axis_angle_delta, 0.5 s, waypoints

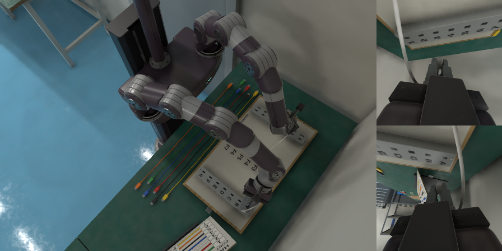R 572 -216 127, -1 -64 -77, 94 26 -22, 15. L 495 214 131, -1 64 -77, -94 25 23, 15. Base. Camera 613 -428 1305, -35 26 -90, 75 66 -10

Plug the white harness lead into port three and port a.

right position: 0.0 1.9 -3.7; rotation: 0.07 -0.62 -0.78 19.2; gripper: 0.0
left position: 0.0 -1.9 -3.7; rotation: -0.07 -0.62 0.78 19.2; gripper: 0.0
base: 0.0 0.0 0.0
